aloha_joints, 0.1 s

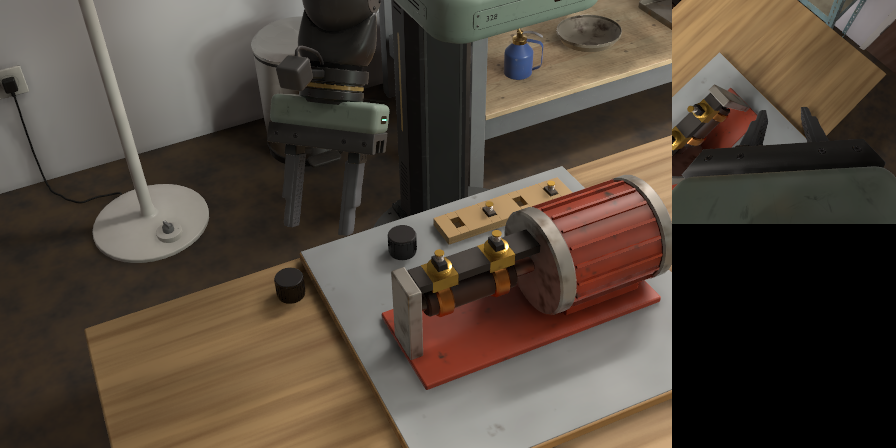R joints 36 47 -8 71 10 30 -6, 618 -490 134, 41 -35 -84, -65 -76 -1, 48. Torso joints 520. Camera 1266 -674 706, -72 22 -65, 36 93 -8
[0.629, 0.813, -0.131, 1.242, 0.183, 0.526, -0.113, 0.44, 0.520]

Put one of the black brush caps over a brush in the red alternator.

[0.508, 0.849, -0.323, 1.308, 0.183, 0.426, 0.156, 0.44, 0.520]
